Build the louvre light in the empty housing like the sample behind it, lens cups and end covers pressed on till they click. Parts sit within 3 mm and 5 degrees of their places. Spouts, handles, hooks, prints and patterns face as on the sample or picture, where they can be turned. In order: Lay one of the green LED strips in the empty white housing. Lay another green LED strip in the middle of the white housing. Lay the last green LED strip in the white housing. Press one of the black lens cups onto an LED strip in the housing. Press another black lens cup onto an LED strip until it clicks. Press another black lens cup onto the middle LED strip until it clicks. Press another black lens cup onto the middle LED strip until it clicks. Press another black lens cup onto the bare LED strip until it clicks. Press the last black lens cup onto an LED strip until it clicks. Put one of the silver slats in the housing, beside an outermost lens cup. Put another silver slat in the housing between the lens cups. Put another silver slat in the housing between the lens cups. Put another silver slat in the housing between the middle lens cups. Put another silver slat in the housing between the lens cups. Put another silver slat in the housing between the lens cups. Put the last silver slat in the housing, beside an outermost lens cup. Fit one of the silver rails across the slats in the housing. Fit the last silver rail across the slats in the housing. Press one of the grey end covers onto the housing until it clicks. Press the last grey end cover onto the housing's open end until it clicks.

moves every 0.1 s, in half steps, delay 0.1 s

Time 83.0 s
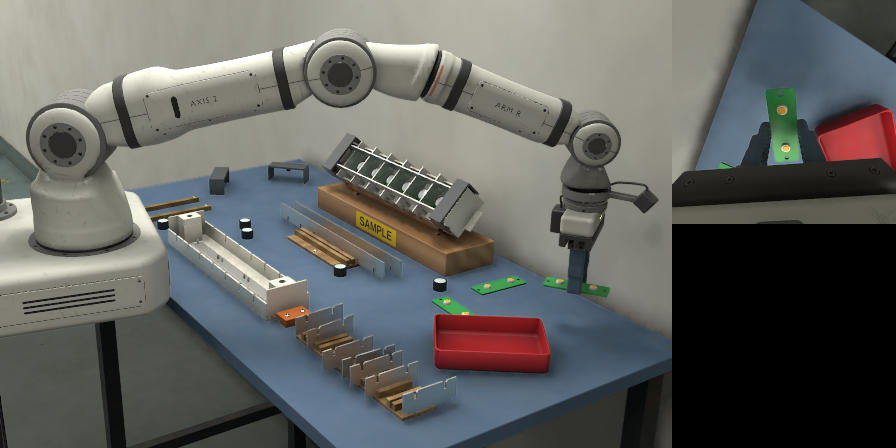C521 R591653575500600500459500409031e501568577

B465500500
B460500499
B462500499
B472500499
hold
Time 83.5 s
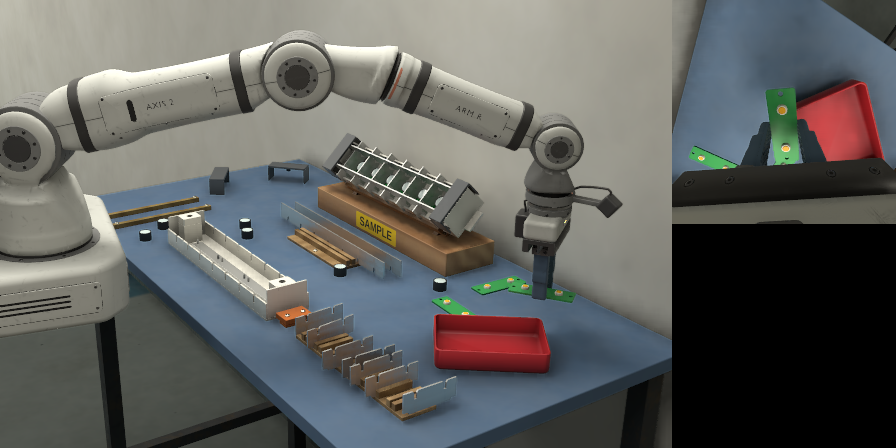C521 R575653569500600500459500409031e486568571

hold
hold
hold
hold
hold
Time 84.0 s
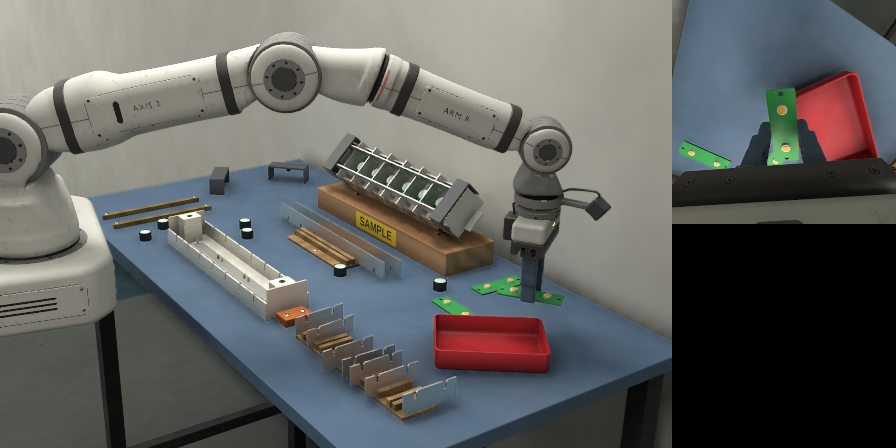C521 R572653568500600500459500409031e483568570

hold
hold
R481498507 B500500500
R461498513500502500500
R432496523500508500500
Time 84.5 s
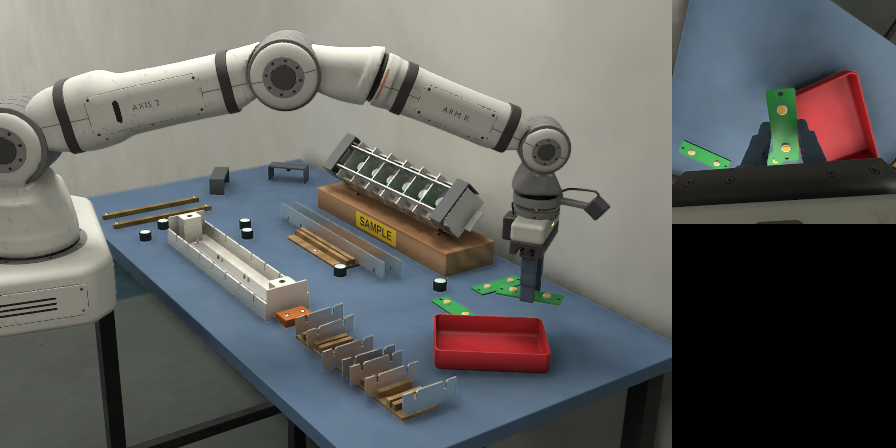C521 R571653568500600500459500409031e482566570

R411496532500514500500
R397496536500516500500
R391494536499518502500
R389496535501518502500
R390498538501518502500
